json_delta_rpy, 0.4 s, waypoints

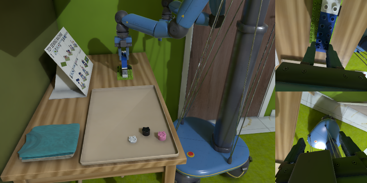R 325 -266 158, 0 1 -100, -63 -78 0, 94. L 530 54 123, 0 0 -100, -95 -30 0, 30. Base. Camera 194 1153 574, 20 -84 -51, -98 -22 -2

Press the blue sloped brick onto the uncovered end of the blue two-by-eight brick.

{"right": {"position": {"x": 1.2, "y": -0.1, "z": 0.0}, "rotation": {"roll": 0.0, "pitch": 0.1, "yaw": 0.0}}, "left": {"position": {"x": 0.0, "y": 0.1, "z": 0.0}, "grip": 0.46}, "base": {"forward": 0.0, "left": -0.1, "turn_left": 0.0}}
